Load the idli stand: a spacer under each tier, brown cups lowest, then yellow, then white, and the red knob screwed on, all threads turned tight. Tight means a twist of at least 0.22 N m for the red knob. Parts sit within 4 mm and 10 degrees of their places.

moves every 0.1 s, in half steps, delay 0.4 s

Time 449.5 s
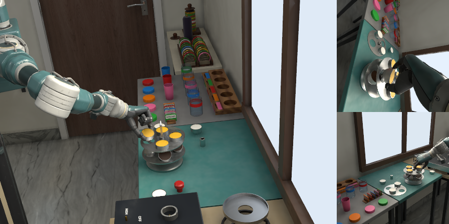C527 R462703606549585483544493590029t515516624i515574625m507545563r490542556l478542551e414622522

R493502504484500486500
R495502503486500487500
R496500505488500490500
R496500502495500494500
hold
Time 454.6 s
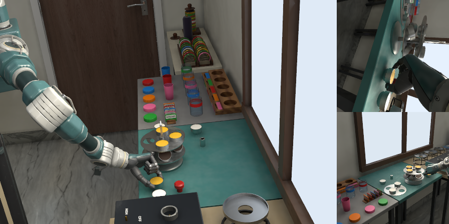C527 R469731567565567464547502588029t515516624i515574625m507545563r490543556l478542551e407629518

Rt500503500i500497500
Rt500499500i500501500
Rt500499500i500501500
Rt500498500i500502500
Rt500498500i500502500
Rt500495500i500507500m500499502r500499501l500499501
Rm500499505r500500503
Rt500497500m500498507r500498506l501498505
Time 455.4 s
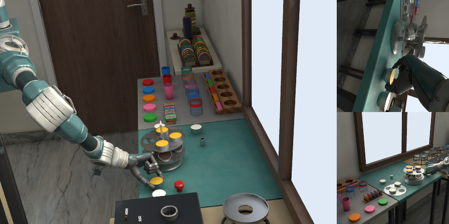C527 R468730567565567464547502588031t515514624i515576626m507545563r490543556l478542551e407629518

Rt500499500m500499507r500499504l501499504
Rm500500506r500497504l501499506
Rr500498503
Rr500499503l500499504
Rm500500501l500500502
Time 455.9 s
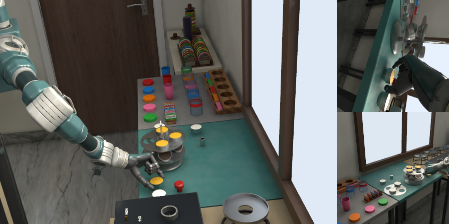C527 R468730567565567464547502588039t515510624i515583626m507543569r490542560l478540554e407629518

Rr500501502
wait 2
R498478501502500499500
R499452503503500501500
R503418505507496510500
R504400512510492519500
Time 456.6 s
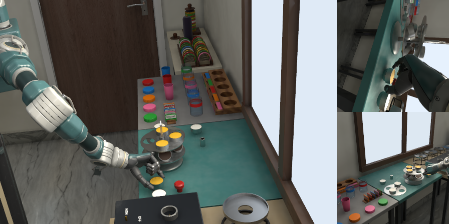C527 R468730567565567464547502588039t515509624i515583626m507543574r490540566l478539560e407629518

R507408517512490523500
R509432522510490519500
R511450521509492518500
R510452519508492516500
R509452518508494516500
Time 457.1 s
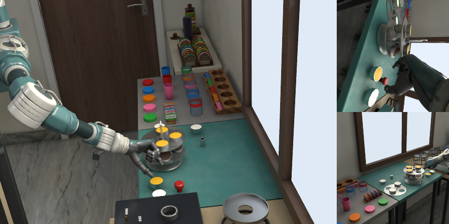C527 R469715568560574470544501590039t515509624i515583626m507543574r490540566l478539560e398622512

R509454522507492517500
R513456529506492520500
R518460538508490523500
R520460542508490523500
R518460543508490523500
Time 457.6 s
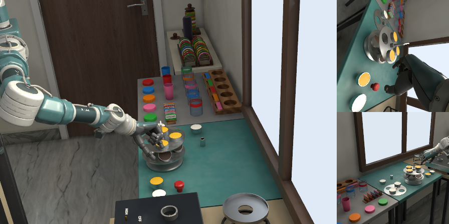C527 R472702573550584480538500593039t515509624i515583626m507543574r490540566l478539560e392619509

R528462562510488531500
R546468591511484542500
R556486611513482545500e626500590
R552514608511484542500
R536530578507488530500
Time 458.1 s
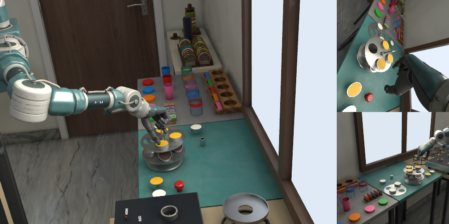C527 R476693583534593488530501596039t515509624i515583626m507543574r490540566l478539560e398619512

R516536544503494519500
R503526514502498508500
R497514504
hold
R499500503500500500500
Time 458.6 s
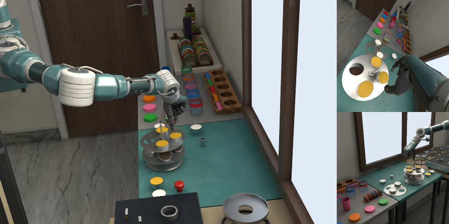C527 R488695606502600499516501599039t515509624i515583626m507543574r490540566l478539560e424620532

hold
hold
hold
R495512498
R495524498
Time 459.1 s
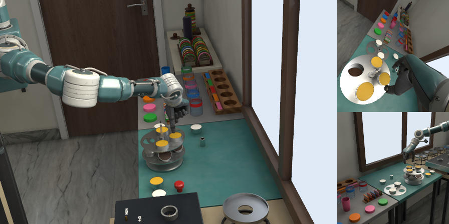C527 R488698606500600499516500599039t515509624i515583626m507543574r490540566l478539560e426622535

R495534498
R497532499502500499500
R498528501
R498524501
R496518502
R496514500
